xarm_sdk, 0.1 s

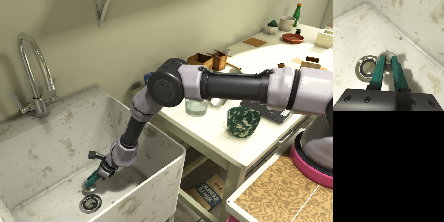R 906 265 64, 49 45 -75, 67 -74 0, 19. Camera 153 536 966, 59 -55 -59, -68 -73 0
arm.set_servo_cartesian([906.4, 265.2, 63.9, -179.7, -41.7, 41.7])
arm.set_gripper_position(202)

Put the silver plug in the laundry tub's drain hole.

arm.set_servo_cartesian([899.8, 269.5, 63.3, -179.7, -41.7, 41.7])
arm.set_gripper_position(3)
